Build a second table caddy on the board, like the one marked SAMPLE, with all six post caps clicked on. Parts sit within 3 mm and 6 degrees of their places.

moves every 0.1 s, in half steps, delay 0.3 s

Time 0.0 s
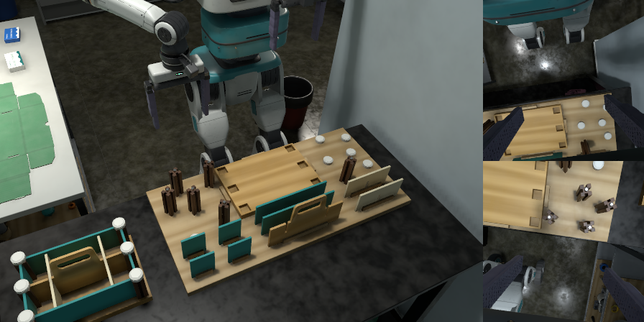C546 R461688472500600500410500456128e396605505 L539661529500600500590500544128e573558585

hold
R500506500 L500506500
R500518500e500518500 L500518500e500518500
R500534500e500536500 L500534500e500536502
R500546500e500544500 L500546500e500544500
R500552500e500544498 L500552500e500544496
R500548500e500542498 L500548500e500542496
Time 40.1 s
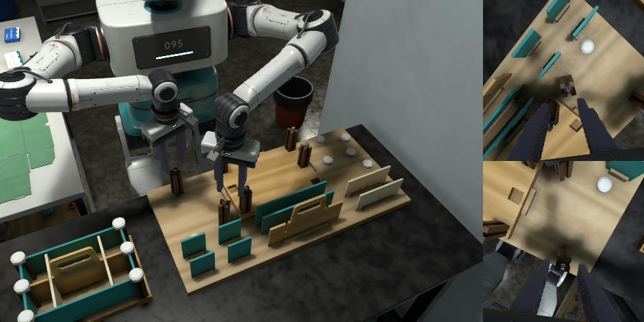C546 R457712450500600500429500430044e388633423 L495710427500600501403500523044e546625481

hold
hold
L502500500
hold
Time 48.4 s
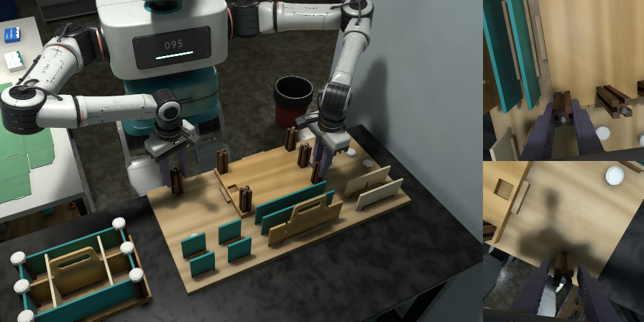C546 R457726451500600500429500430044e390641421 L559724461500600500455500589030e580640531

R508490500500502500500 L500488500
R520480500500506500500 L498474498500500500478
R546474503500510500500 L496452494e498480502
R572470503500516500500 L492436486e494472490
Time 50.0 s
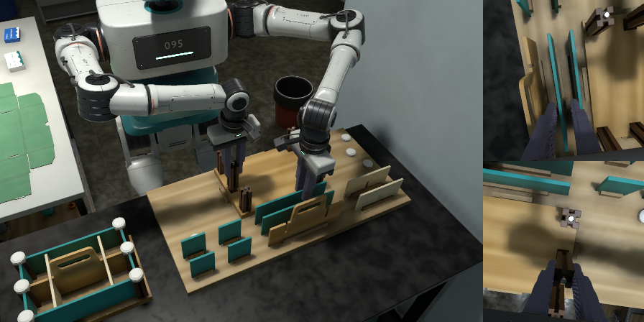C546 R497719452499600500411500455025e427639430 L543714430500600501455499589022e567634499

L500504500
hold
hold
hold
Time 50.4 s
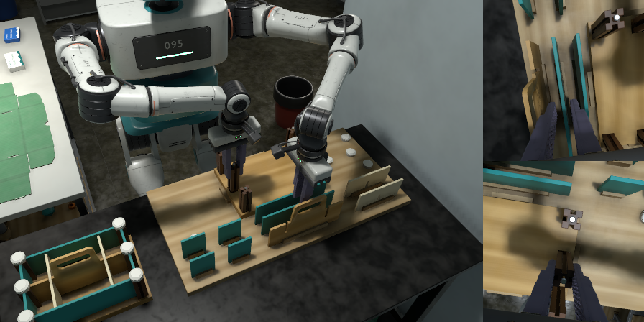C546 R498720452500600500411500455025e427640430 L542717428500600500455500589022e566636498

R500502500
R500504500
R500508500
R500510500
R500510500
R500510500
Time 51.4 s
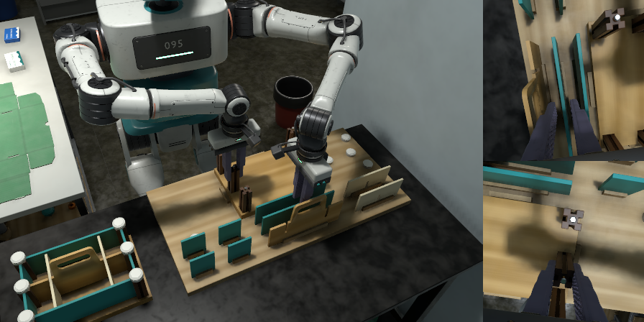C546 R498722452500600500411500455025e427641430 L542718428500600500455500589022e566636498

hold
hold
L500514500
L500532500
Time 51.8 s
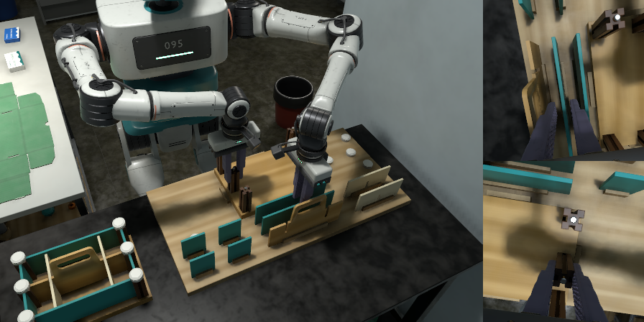C546 R498724452500600500411500455025e427642430 L542718428500600500455500589022e566636498

L500542500
L500544500e498512494
L500534500
L500520500
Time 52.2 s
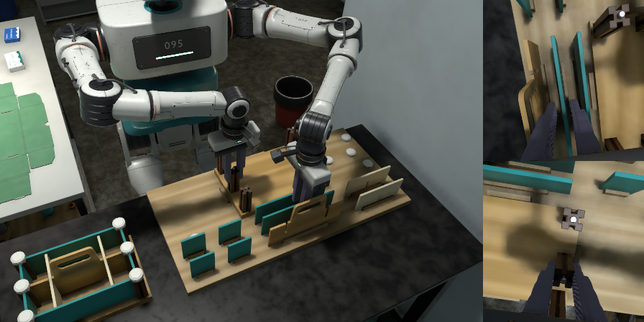C546 R498724452500600500411500455025e427642430 L542722428500600500455500589022e566638498

L500510500
L500502500
hold
R500500500500500500519 L500498500500502500478
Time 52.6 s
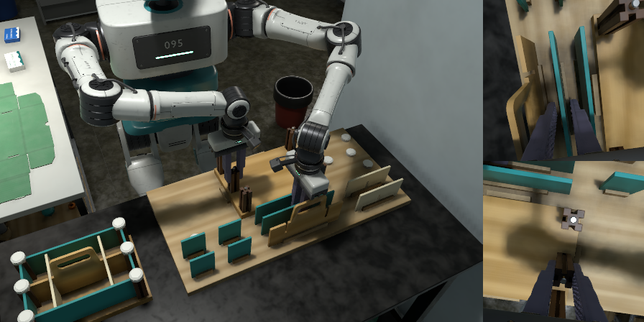C546 R498724452500600500411500455025e427642430 L542728428500600500455500589022e566640496

L500500500
hold
hold
hold
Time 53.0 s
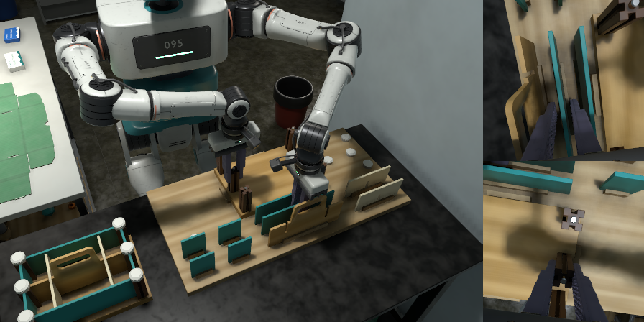C546 R498724452500600500411500455025e427642430 L542728428500600500456500590022e566640496

hold
R500498500
R500486500
R498468498500502500478 L500498500
R492444494500506500500 L500486500
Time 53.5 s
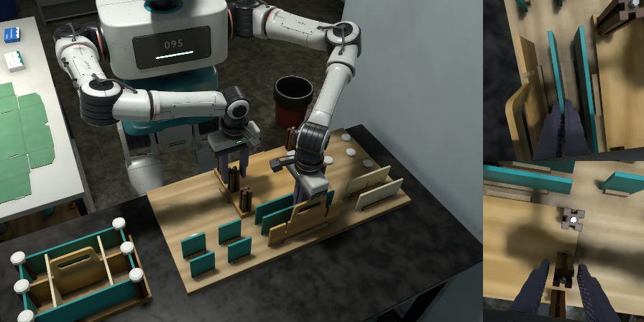C546 R498724452500600500411500455044e427642430 L542728428500600500456500590005e566640496

R482426490500512500500 L500468500
R468430480500522500500 L498440504
R458444471500532500500 L494416510
R454458467500536500500 L488406522
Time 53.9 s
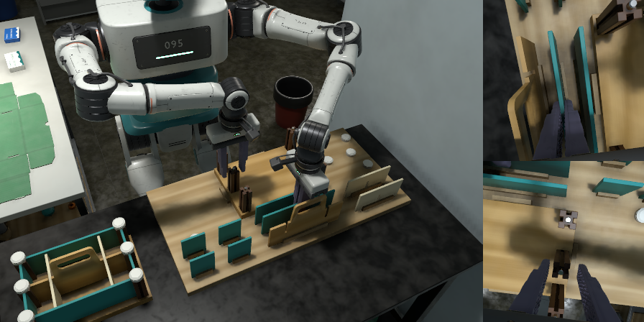C546 R496714451500600500409500458044e426638430 L542726428500600500456500590005e566640497

R452468467500536502500 L481408538
R452476467500536502500 L473420554
R452480467502536500500 L467438566e513464546
R452482465500536500500 L469472564
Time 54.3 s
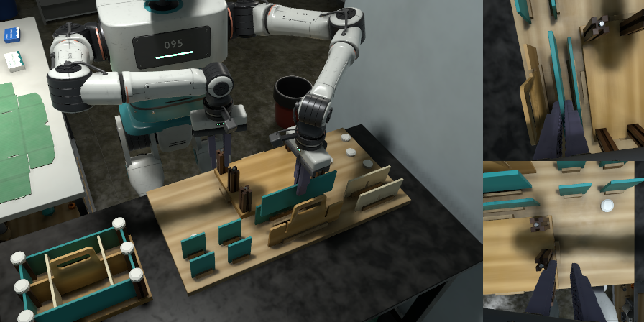C546 R487703445501600500402501481022e415631427 L540708432500600500456500590005e567633501

R452486467500536502500 L473504552
R452488467500536502500 L484520532
R452488465500536502500 L494522512
R452490467500534500500e452488501 L498516502
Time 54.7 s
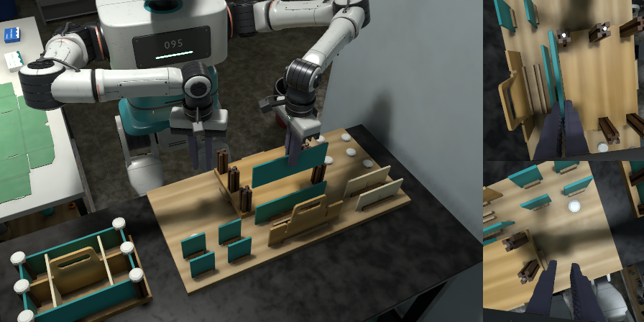C546 R477698437501600500400501508022e404628425 L534698445500600499456501590005e571626510

R454492467500534500500 L500508500
R452492465500536500500
R452494467500536502500
R452494467500536502500
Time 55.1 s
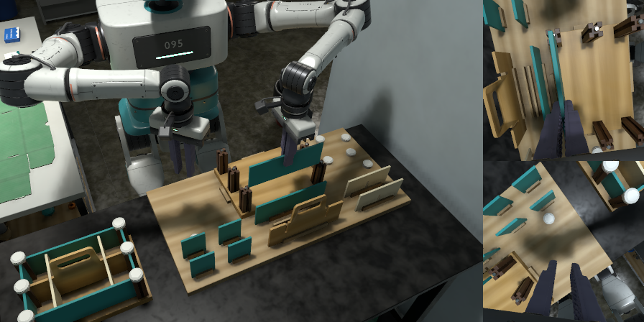C546 R466696430501600500406501535022e392626424 L533702448500600500456500590005e572627511

R452494467500536500500
R452494467500536500500
R452496467500536500500
R454498467500536500500
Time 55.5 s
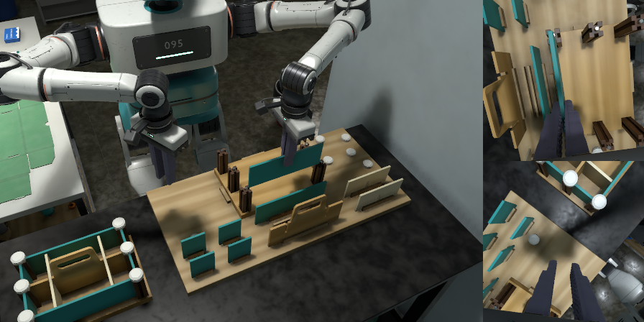C546 R456695423500600500420500560022e382625425 L533702448500600500456500590005e572628511

R454498467500534502500e464500510
R458498469500530502500e468494512
R466500476500526500500
R476500484500520500500
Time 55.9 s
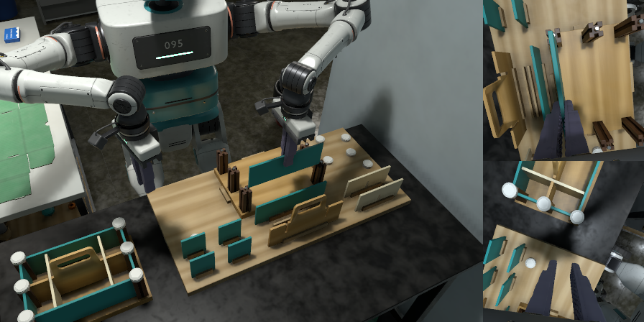C546 R445694416500600500439500579022e372626427 L533702448500600500456500590005e572628512

R484500490500512500500
R494502494
R500504498
hold
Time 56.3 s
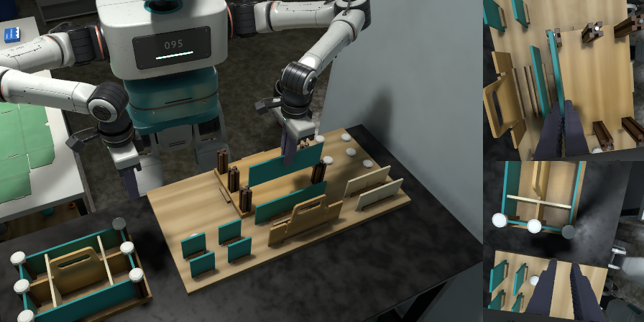C546 R438694411500600500454500589022e366626429 L533702448500600500456500590005e572628512

hold
L500500500
hold
hold
L500502500
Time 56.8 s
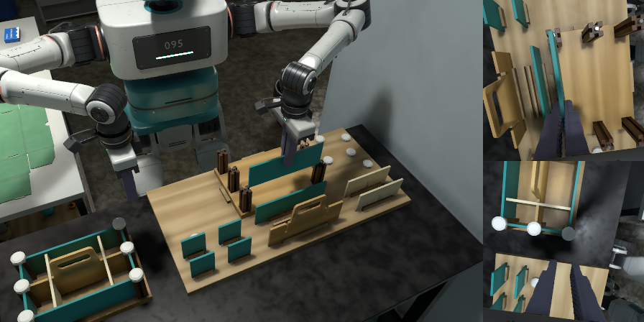C546 R438694411500600500455500589022e365626429 L533702448500600500456500590005e572628511

L500504500
L500508500
L500510500
L500510500
L500510500
hold
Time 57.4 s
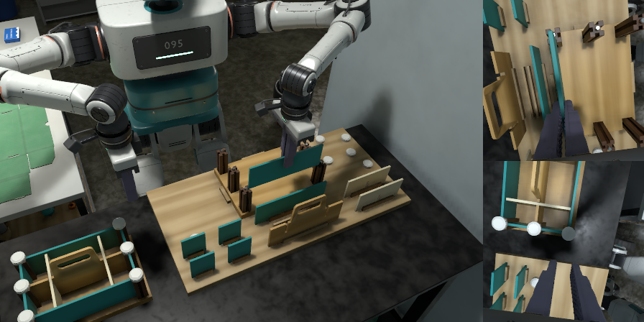C546 R438694411500600500455500589022e365626429 L533704448500600500456500590005e572628511

hold
hold
L500506500
L500516500
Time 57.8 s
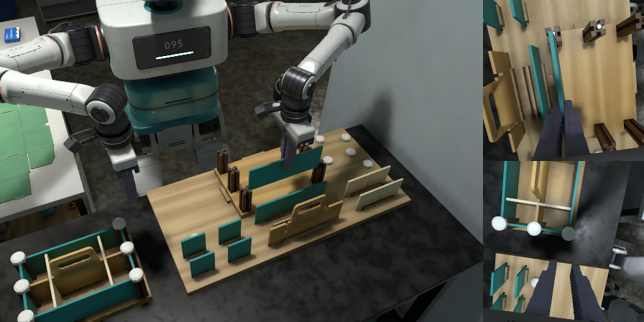C546 R438694411500600500455500589022e365626429 L533705448500600500456500590005e572629511

L500532500
L500546500498500500500
L500552500e502514496
L500550500
L500542500
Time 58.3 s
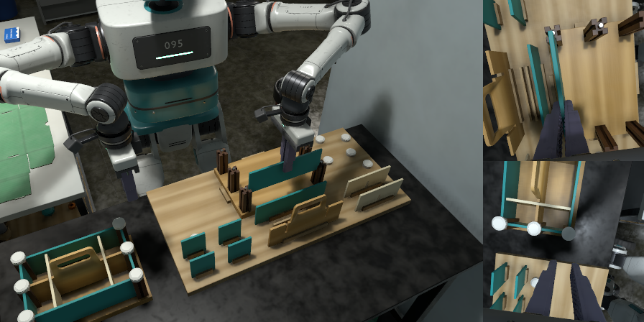C546 R438694411500600500455500589022e365626429 L533709447500600500456500590005e572630511

L500534500
L500522500
L500512500500500500517
L500506500
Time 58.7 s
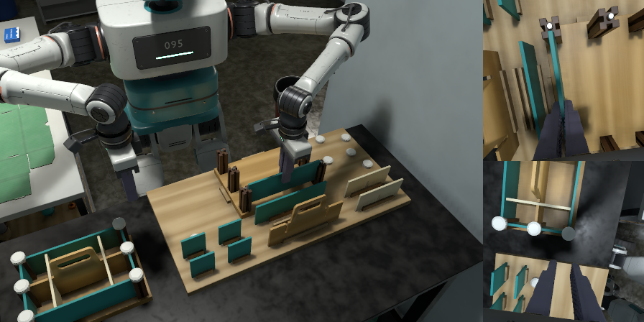C546 R438694411500600500455500589022e365626429 L533720448500600500456500590005e572634509

hold
hold
hold
hold
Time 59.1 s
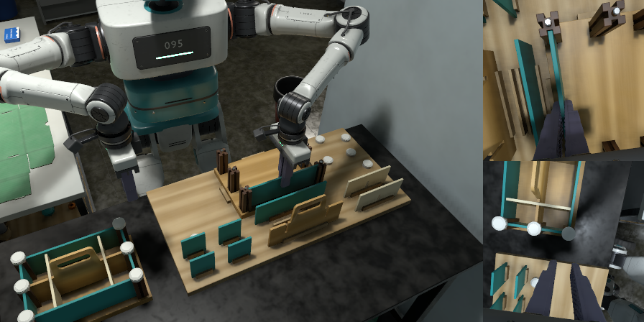C546 R438694411500600500455500589022e365626429 L533723448500600500456500590005e573636508

L500498500
L500486500
L500470498
L504448492500500500503
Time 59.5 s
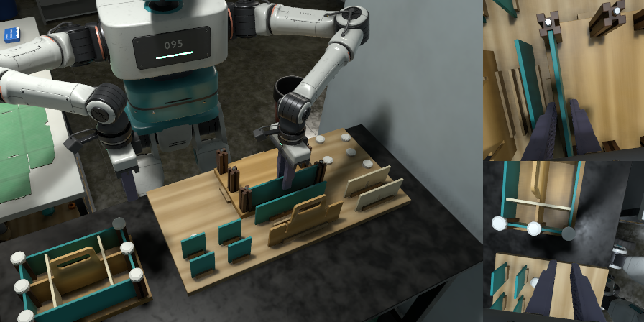C546 R438694411500600500455500589022e365626429 L533723448500600500456500590022e572636508

L510428480
L521426460
L531436438
L537456425e471482456
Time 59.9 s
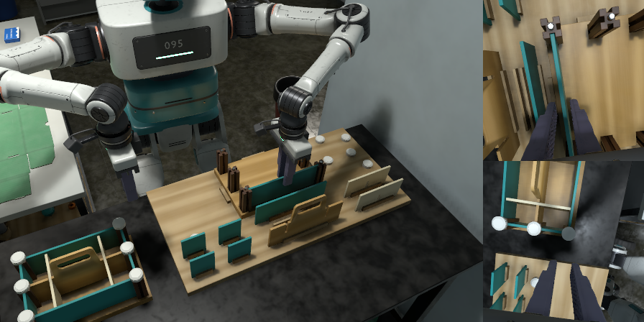C546 R438694411500600500455500589022e365626429 L533717447500600499456501590022e572633509

L541472421
L539486425
L533498436
L523504456
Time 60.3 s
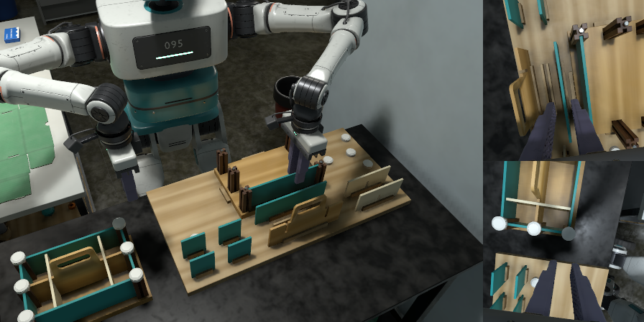C546 R438694411500600500455500589022e365626429 L539703434500600500456500590025e568629504

L514504474
L506506488
L502506496
hold
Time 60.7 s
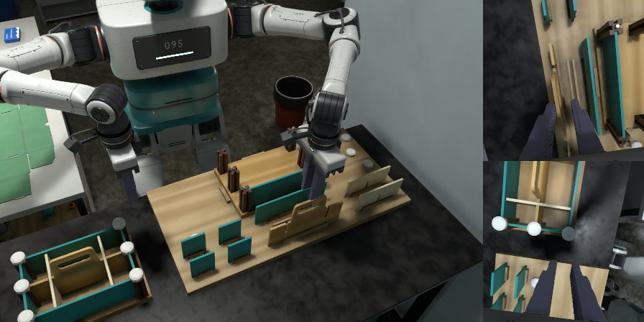C546 R438694411500600500455500589022e365626429 L546701421499600500456499590025e562630494

hold
hold
L500512498
L500528498
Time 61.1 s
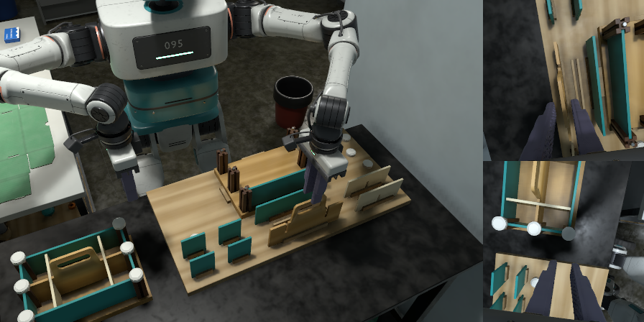C546 R438694411500600500455500589022e365626429 L547702419500600500456500590025e561631493

L502544500
L502554500
L500552500
L498542500
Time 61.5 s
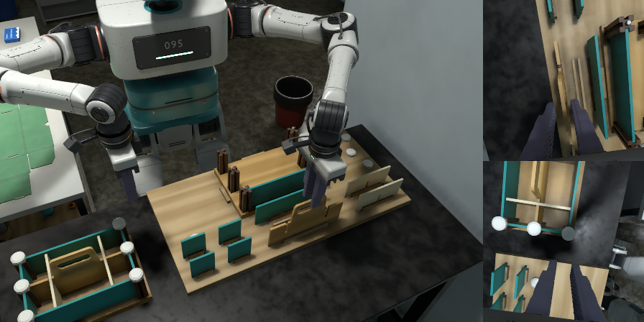C546 R438694411500600500455500589022e365626429 L547706419500600500456500590025e561632493

L500526500
L500516500
hold
hold
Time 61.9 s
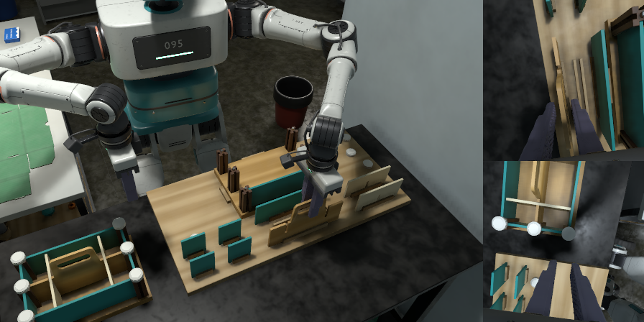C546 R438694411500600500455500589022e365626429 L547716419500600500456500590025e562637492

L500500500500500500475
hold
hold
hold
hold
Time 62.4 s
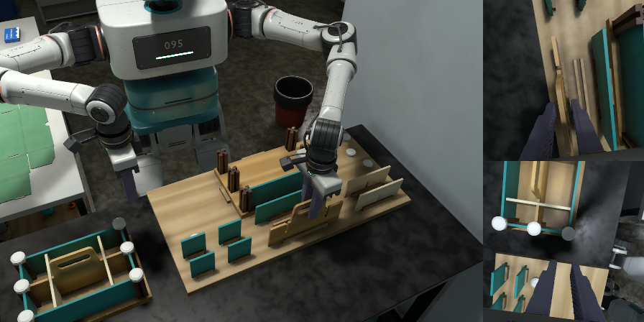C546 R438694411500600500455500589022e365626429 L547718419500600500456500590025e562638492

hold
L500498500
L500484500
L498466502
L496438510
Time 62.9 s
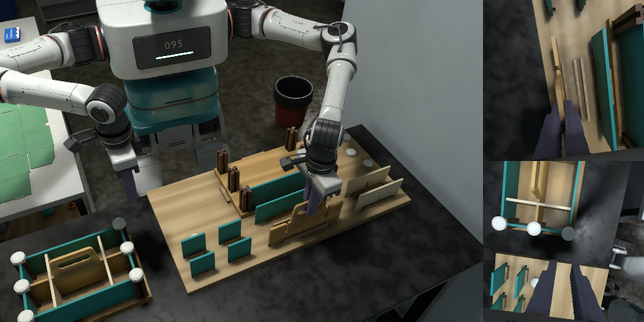C546 R438694411500600500455500589022e365626429 L547718419500600500456500590005e562638492

L492414520e504452520
L482408536
L471414554
L465428570
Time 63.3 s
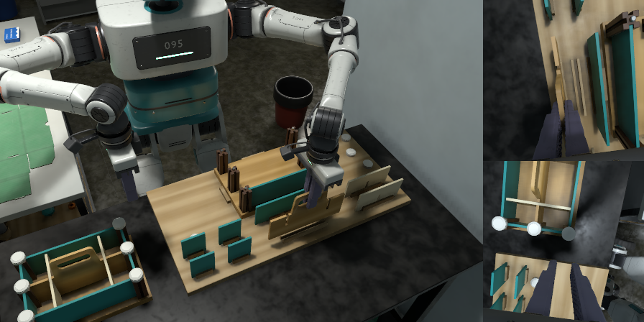C546 R438694411500600500455500589022e365626429 L546708420500600499456501590005e563635493

L459440579
L455456587
L453470591e519482556
L453486595e517488554
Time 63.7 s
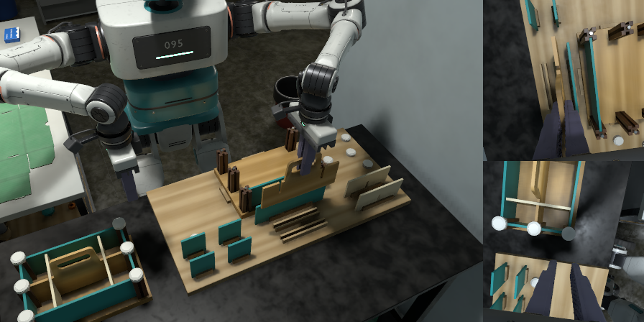C546 R438694411500600500455500589022e365626429 L540690433500600499456501590005e566625503

L453500593e517496550
L459514579e515504538
L469526562e512508526
L482528536
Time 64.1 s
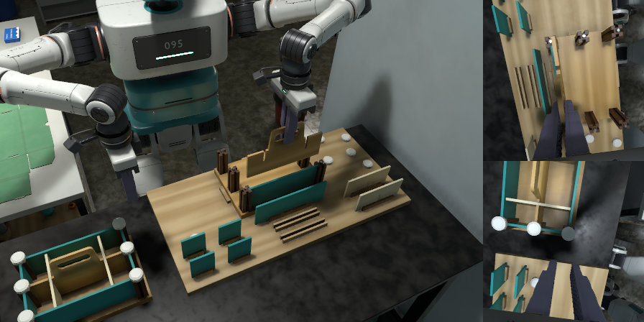C546 R438694411500600500455500589022e365627429 L530685453501600499456501590005e571621515

L490524516
L496516504
L500508502
hold
